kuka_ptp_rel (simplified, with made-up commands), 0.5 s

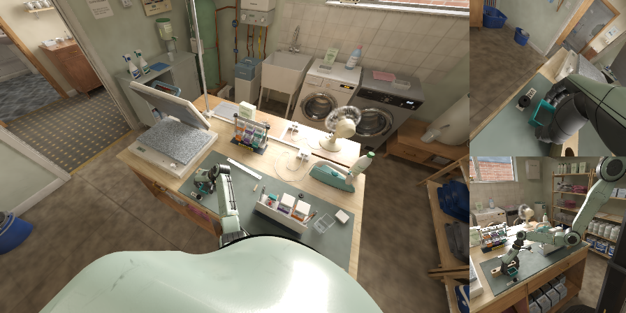R joints -42 16 77 30 -71 -58, 411 451 52, 0 0 -100, -10 99 0, 52, tips 20 18 149, 31 89 150, 8 89 150, -13 48 72. Torso joints 830. Base. Camera 95 40 944, 54 33 -78, 53 -85 0

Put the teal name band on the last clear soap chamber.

PTP_REL {A1 1.26, A2 -2.15, A3 5.69, A4 -1.09, A5 -2.24, A6 3.29}
GRIP(37.5)
SET_ring({ring_x 0.0, ring_y 1.1, ring_z -3.4})
